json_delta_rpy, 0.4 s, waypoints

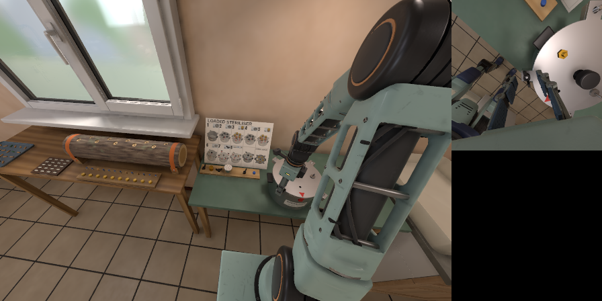R 395 -76 185, 0 0 -100, 85 -53 0, 51. Base. Camera 1 144 797, 70 7 -71, 11 -99 0

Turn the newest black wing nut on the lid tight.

{"arm": {"position": {"x": 0.3, "y": 0.0, "z": 0.2}, "rotation": {"roll": -0.1, "pitch": 0.0, "yaw": 54.6}}, "base": {"forward": 0.0, "left": -0.2, "turn_left": 0.0}}
